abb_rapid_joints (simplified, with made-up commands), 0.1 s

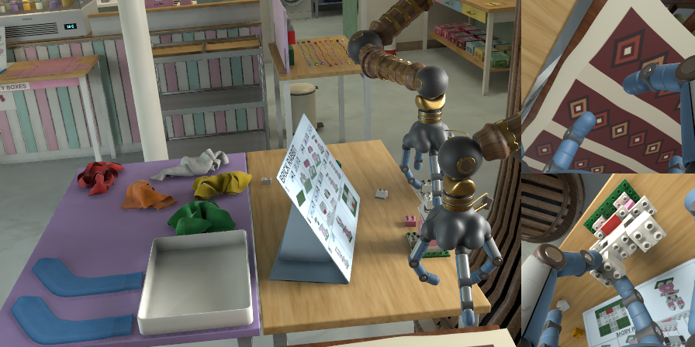R joints -11 58 -91 96 58 -93 111, 372 280 181, 1 -1 -100, 100 -9 1, 26, tips 0 -23 178, 116 0 177, 0 22 178, -116 0 177. L joints 96 80 -114 94 77 -67 -6, 451 706 158, 0 0 -100, -99 15 0, 53, tips 0 36 166, 146 0 158, 0 -36 166, -146 0 158. Torso joints 529. Base. Camera 858 1739 909, -2 -91 -41, -99 6 -8
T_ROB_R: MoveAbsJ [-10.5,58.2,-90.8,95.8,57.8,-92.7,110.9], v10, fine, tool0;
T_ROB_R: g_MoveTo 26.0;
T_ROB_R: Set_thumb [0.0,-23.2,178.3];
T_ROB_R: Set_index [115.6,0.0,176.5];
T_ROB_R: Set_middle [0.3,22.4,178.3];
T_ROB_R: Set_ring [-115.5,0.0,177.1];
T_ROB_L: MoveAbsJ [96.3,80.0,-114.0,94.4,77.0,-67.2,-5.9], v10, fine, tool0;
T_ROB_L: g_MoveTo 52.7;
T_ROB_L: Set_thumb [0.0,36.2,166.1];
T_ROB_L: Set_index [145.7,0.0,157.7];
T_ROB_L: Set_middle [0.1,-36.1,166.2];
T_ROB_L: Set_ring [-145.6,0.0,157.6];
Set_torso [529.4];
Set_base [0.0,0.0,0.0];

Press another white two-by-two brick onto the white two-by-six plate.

T_ROB_R: MoveAbsJ [-10.1,57.9,-90.8,95.8,57.7,-92.2,110.5], v20, fine, tool0;
T_ROB_R: g_MoveTo 11.2;
T_ROB_R: Set_thumb [0.0,-11.4,172.1];
T_ROB_R: Set_middle [0.2,5.2,169.0];
T_ROB_R: Set_ring [-115.5,0.0,177.2];
T_ROB_L: MoveAbsJ [96.3,80.0,-114.0,94.3,77.0,-67.2,-6.0], v10, fine, tool0;
T_ROB_L: Set_thumb [0.0,36.3,166.1];
T_ROB_L: Set_index [145.9,0.0,158.1];
T_ROB_L: Set_middle [0.1,-36.4,165.7];
T_ROB_L: Set_ring [-146.1,0.0,158.3];
